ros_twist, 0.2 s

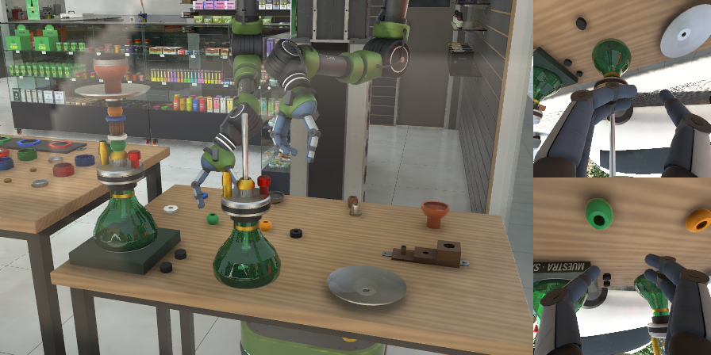R 422 -193 778, 52 14 -84, -21 98 4, 62, tips 0 -40 146, 12 39 146, -12 39 146. L 528 23 953, 47 -9 -88, 38 92 11, 37, tips 0 62 146, 12 9 131, -12 6 136. Base. Camera 1652 321 1277, -91 -28 -31, -29 96 0

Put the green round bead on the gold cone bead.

right_twist: {linear: {x: -0.099, y: -0.075, z: -0.041}, angular: {x: -0.04, y: 0.33, z: -0.21}}
right_gripper: {position: 0.062}
right_thumb: {thumb_x: 0.000, thumb_y: 0.000, thumb_z: 0.000}
right_index: {index_x: 0.000, index_y: 0.000, index_z: 0.000}
right_middle: {middle_x: 0.000, middle_y: 0.000, middle_z: 0.000}
left_twist: {linear: {x: -0.091, y: 0.155, z: -0.039}, angular: {x: -0.27, y: -0.26, z: -0.45}}
left_gripper: {position: 0.037}
left_thumb: {thumb_x: 0.000, thumb_y: 0.000, thumb_z: 0.000}
left_index: {index_x: 0.000, index_y: 0.000, index_z: 0.000}
left_middle: {middle_x: 0.000, middle_y: 0.000, middle_z: 0.000}
cmd_vel: {linear: {x: 0.000, y: 0.000}, angular: {z: 0.00}}
